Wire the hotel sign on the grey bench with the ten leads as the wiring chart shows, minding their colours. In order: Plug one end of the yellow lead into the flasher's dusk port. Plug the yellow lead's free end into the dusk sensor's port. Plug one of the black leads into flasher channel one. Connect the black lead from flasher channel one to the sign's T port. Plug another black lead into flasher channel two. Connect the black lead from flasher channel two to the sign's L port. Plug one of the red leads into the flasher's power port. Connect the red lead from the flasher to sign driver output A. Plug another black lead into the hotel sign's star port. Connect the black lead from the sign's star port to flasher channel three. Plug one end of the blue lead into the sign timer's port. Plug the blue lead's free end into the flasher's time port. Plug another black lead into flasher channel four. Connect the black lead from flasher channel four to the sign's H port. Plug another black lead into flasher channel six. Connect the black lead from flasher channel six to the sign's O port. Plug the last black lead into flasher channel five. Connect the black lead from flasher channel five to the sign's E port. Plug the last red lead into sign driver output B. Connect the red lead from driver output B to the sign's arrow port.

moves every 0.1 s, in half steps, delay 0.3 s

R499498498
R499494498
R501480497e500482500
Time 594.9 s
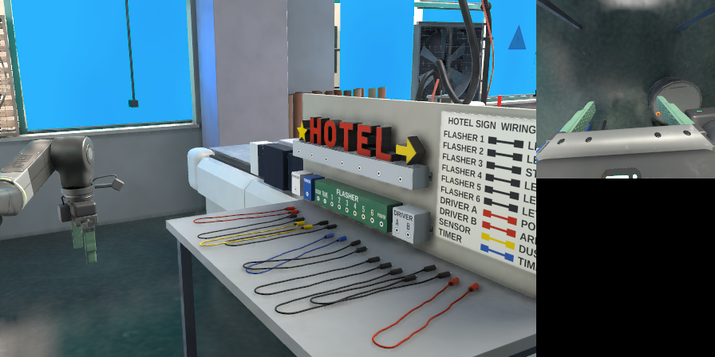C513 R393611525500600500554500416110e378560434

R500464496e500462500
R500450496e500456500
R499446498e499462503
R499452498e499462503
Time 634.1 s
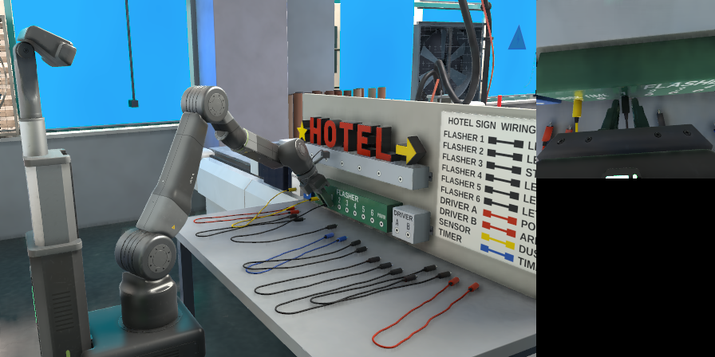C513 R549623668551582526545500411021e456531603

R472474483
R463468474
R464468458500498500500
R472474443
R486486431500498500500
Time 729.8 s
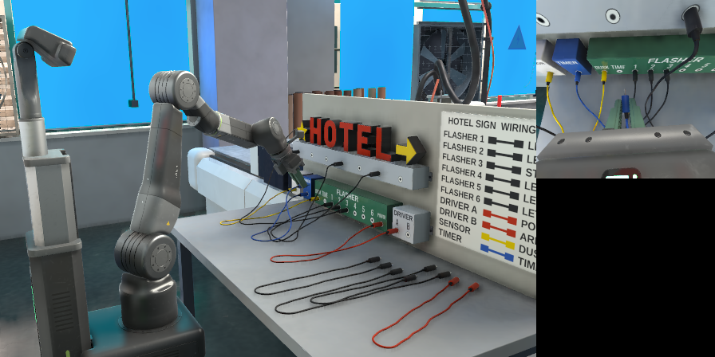C513 R528607665549583528550499413013e438521588

R523536515
R517522507502500499500
R511512504
R504504500
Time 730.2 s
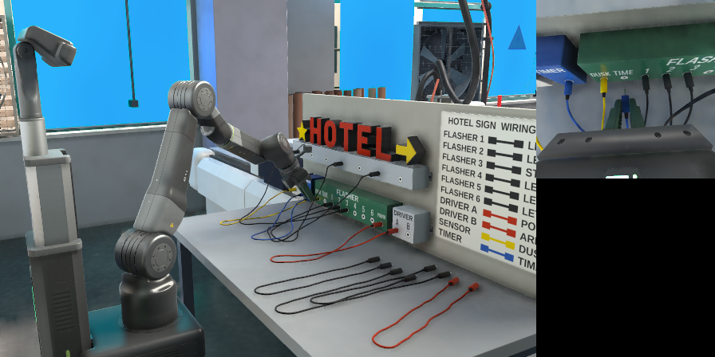C513 R535620673550583525546499411013e447528601

R501500497
hold
hold
hold
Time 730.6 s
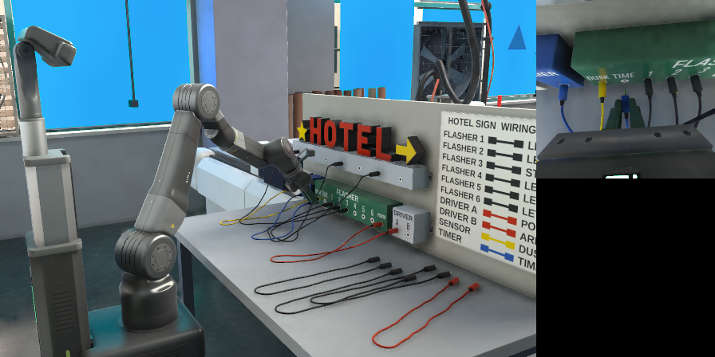C513 R537623674550582526546500411013e450530604

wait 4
R504498498
R510500502500502500500
R516500505
R520498508
R521498507502500499500
R521498510
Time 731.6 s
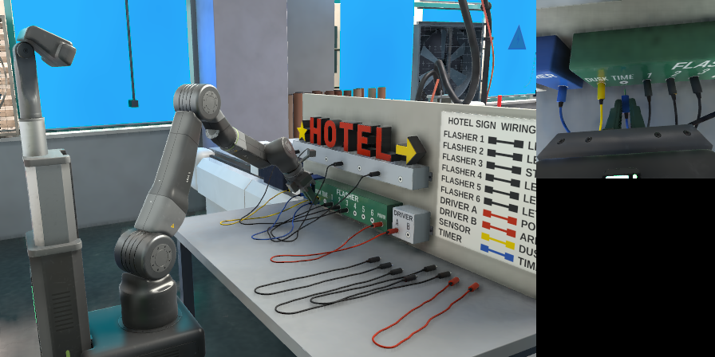C513 R539623674550583526545500411013e451530604

R522498509501500497500
R524498508
R522498509503500496500
R522498509
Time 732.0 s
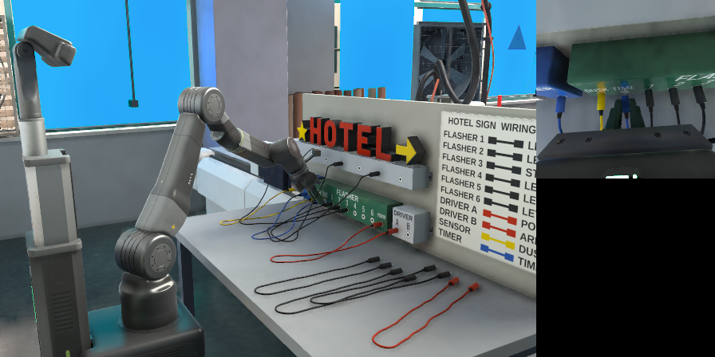C513 R543623677550582526545500411013e453532606

R522498509
R522498509504500494500
hold
hold
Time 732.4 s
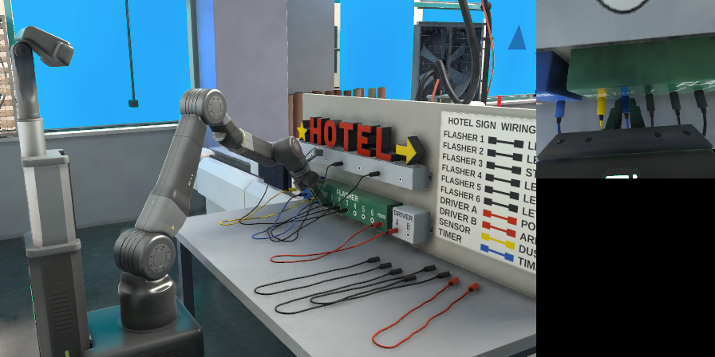C513 R544623677550583525545500411013e455534608

R510500502502500495500
R501500497503500496510
R498500496502500499509
hold
R500500496501500497500
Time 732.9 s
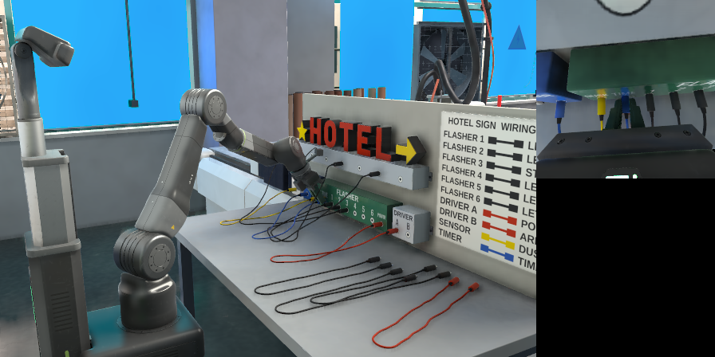C513 R544623678550583525545500411013e455534608

hold
hold
hold
hold
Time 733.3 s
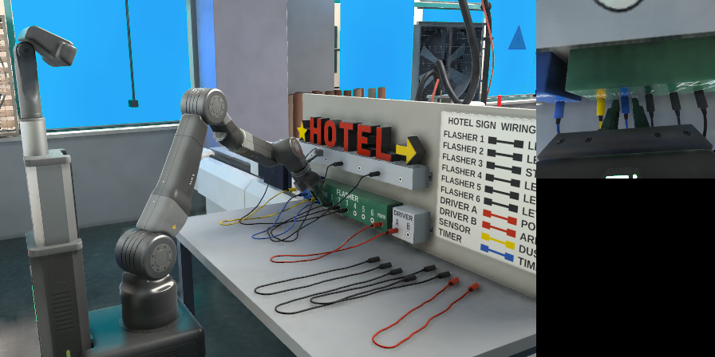C513 R545623677550583525545500411022e454533607

hold
R493490495
R484482490
R471472481
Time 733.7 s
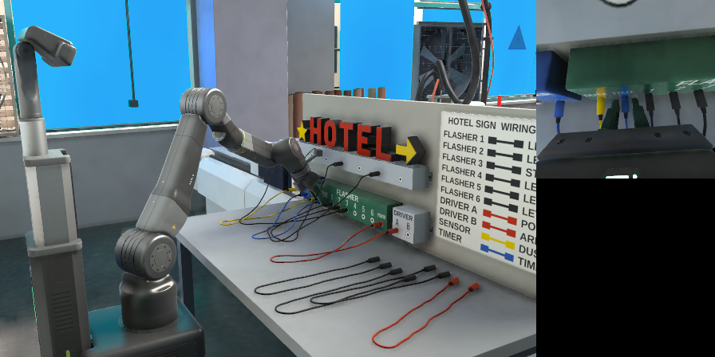C513 R544623677551582526545500411022e454533607

R462462472
R454448460
R450442449
R452438439
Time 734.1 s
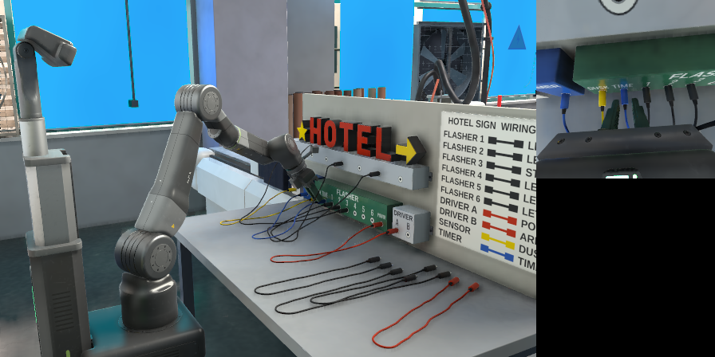C513 R540619674551582526545500411022e451530604

R458438432
R466444426
R475452421
R489466419
